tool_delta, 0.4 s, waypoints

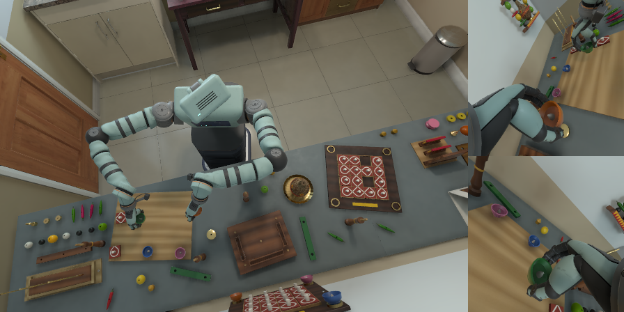R -516 1055 82, 0 100 0, -16 0 -99, 43, tips 13 7 104, 20 63 105, 5 63 105. L -227 956 111, 0 100 1, 53 0 85, 43, tips 13 -10 104, 20 -66 105, 5 -67 105. Base. Camera 1182, -6 94 35, 100 7 0

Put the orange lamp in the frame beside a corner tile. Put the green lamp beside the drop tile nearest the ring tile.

R500499499500500500485t500509499i500496500m500495499 L501501499500500500485t500492500i500503500m500505499 B501598622
